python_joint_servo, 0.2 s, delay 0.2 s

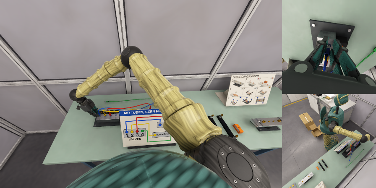R joints 96 7 52 81 109 74 11, 735 32 86, -20 -26 -95, 81 -59 -1, 16. Torso joints 848. Base. Head -30 46. Camera 119 -41 837, 60 -35 -72, -50 -87 0
arm.servo_j([1.684, 0.130, 0.910, 1.408, 1.909, 1.283, 0.186])
arm.gripper.move(0.016)
torso.move(0.848)
base.move(0.000, 0.000, 0.000)
head.move(-0.525, 0.803)

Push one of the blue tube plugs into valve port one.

arm.servo_j([1.673, 0.126, 0.905, 1.400, 1.902, 1.275, 0.185])
arm.gripper.move(0.000)
